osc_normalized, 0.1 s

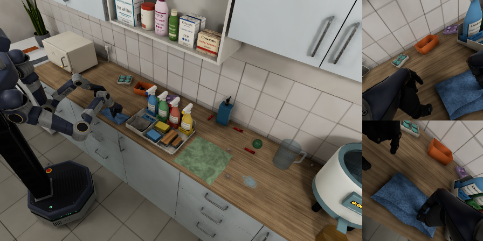R 554 -25 31, -17 -11 -98, 85 49 -20, 0, tips 15 38 126, 16 52 126, 7 45 63, -10 43 56, -22 42 51. L 505 134 81, 12 -18 -98, -86 -51 -1, 37, tips 15 -11 124, 15 -82 125, 7 -44 74, -10 -41 66, -21 -39 60. Base. Camera 422 -1304 1197, 34 63 -70, 91 -41 7

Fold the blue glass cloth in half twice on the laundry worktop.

[-0.001, -0.001, -0.016, 0.000, 0.000, 0.000, 1.00, 0.000, 0.000, 0.000, 0.000, 0.000, 0.000, 0.000, 0.000, 0.000, 0.000, 0.000, 0.000, 0.000, 0.000, 0.000, 0.000, 0.000, 0.000, 0.000, 0.000, 0.000, 0.23, 0.000, 0.000, 0.000, 0.000, 0.000, 0.000, 0.000, 0.000, 0.000, 0.000, 0.000, 0.000, 0.000, 0.000, 0.000, 0.000, 0.000, 0.000]
